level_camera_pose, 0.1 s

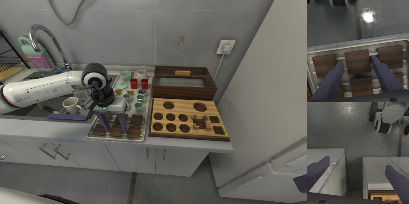R 358 271 37, 0 100 0, -97 0 24, 128. L -162 437 290, 0 100 0, -100 0 7, 64. Base. Camera 1271, 0 69 72, 100 0 0
R589568259500600500403500524128 L459609323500600500400500507064 B500500500

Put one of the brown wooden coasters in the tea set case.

R590568259 L459611323500600501400500507024
